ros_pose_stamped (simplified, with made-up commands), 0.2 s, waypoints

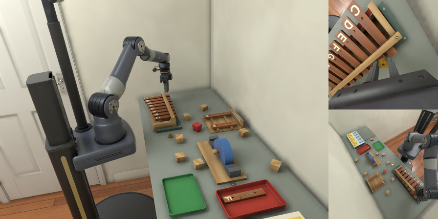R 529 381 115, 0 -1 -100, 61 79 -1, 26. Base. Camera -16 -1040 737, 30 84 -45, 92 -38 -9
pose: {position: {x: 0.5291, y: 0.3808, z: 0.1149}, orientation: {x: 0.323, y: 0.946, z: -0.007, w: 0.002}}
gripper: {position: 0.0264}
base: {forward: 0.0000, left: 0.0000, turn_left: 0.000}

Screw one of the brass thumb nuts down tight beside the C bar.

pose: {position: {x: 0.5200, y: 0.4302, z: 0.1141}, orientation: {x: 0.245, y: 0.969, z: -0.002, w: 0.002}}
gripper: {position: 0.0203}
base: {forward: -0.0001, left: 0.0001, turn_left: 0.000}
